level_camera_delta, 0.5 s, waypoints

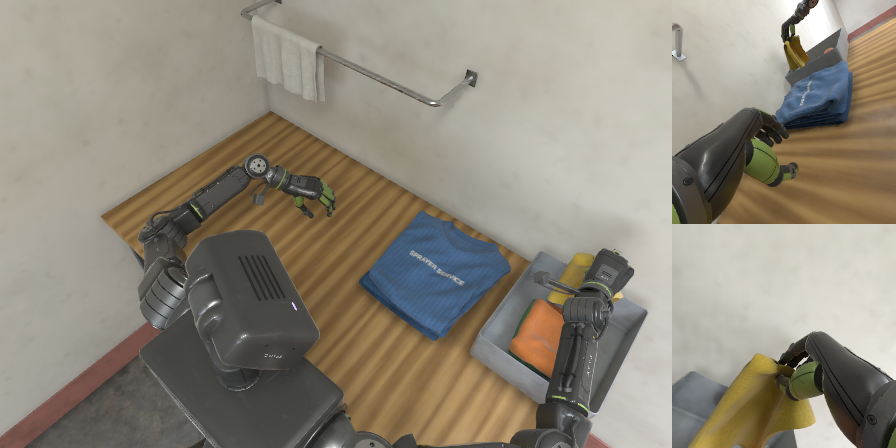R 606 875 609, 42 76 50, 50 -65 57, 8, tips 16 39 123, 21 63 126, 4 61 125, -13 56 122, -28 58 109. L -47 967 857, 35 94 -4, -93 35 10, 40, tips 14 -19 124, 21 -74 125, 4 -74 125, -13 -75 121, -28 -77 109. Base. Camera 1924, 0 76 65, 100 0 0

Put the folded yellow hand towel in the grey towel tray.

R488528486496500504493t501511496i500490496m500496498r500499500l500501500 L500500500500500500501t500500500i500500500m500500500r500500500l500500500 B500500500
